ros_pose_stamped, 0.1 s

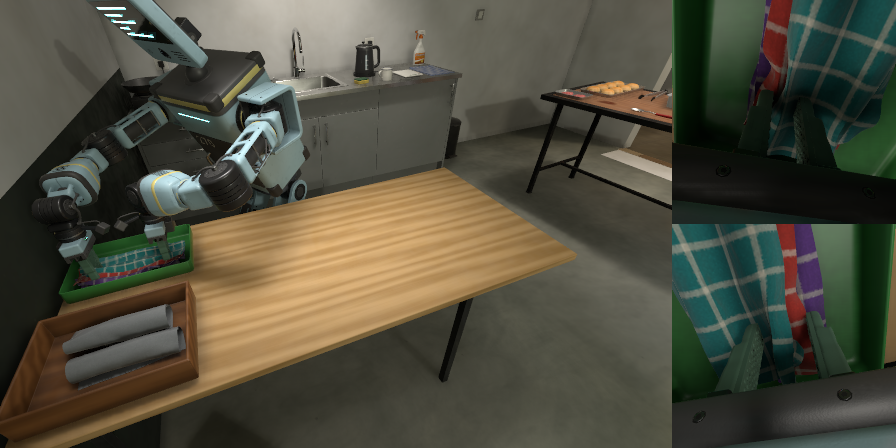R 615 20 36, 2 11 -99, 52 85 10, 39. L 451 121 34, 9 6 -99, -50 -86 -10, 20. Base. Camera 738 1018 681, -64 -49 -59, -59 81 -4
right_pose: {position: {x: 0.6148, y: 0.0196, z: 0.0363}, orientation: {x: -0.267, y: -0.962, z: -0.056, w: 0.006}}
right_gripper: {position: 0.0386}
left_pose: {position: {x: 0.4509, y: 0.1215, z: 0.0336}, orientation: {x: -0.963, y: 0.263, z: -0.037, w: 0.041}}
left_gripper: {position: 0.0201}
base: {forward: 0.0000, left: 0.0000, turn_left: 0.000}

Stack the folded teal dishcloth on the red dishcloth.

right_pose: {position: {x: 0.6173, y: 0.0240, z: 0.0363}, orientation: {x: -0.267, y: -0.962, z: -0.057, w: 0.005}}
right_gripper: {position: 0.0496}
left_pose: {position: {x: 0.4548, y: 0.1260, z: 0.0336}, orientation: {x: -0.963, y: 0.264, z: -0.037, w: 0.042}}
left_gripper: {position: 0.0501}
base: {forward: -0.0001, left: 0.0000, turn_left: 0.000}
